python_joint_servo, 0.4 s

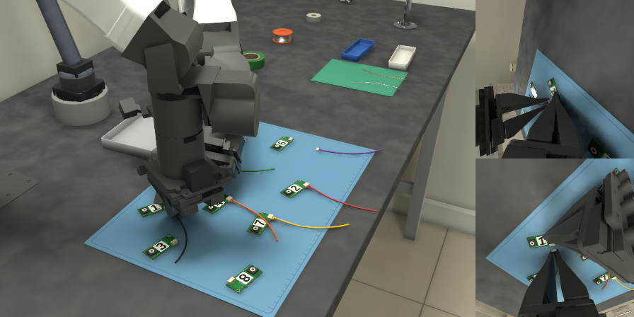R joints 19 13 114 51 91 47, 321 -177 12, 2 0 -100, 48 88 1, 8. L joints 52 32 112 -12 66 75, 289 -162 11, 11 -78 -61, -16 59 -79, 0. Camera 683 -654 468, -40 74 -54, 88 47 -1
right.servo_j([0.332, 0.233, 1.997, 0.890, 1.580, 0.829])
right.gripper.move(0.008)
left.servo_j([0.900, 0.566, 1.952, -0.216, 1.158, 1.304])
left.gripper.move(0.000)

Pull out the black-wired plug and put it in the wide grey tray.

right.servo_j([0.331, 0.232, 1.978, 0.911, 1.602, 0.825])
right.gripper.move(0.000)
left.servo_j([0.900, 0.566, 1.952, -0.216, 1.157, 1.304])
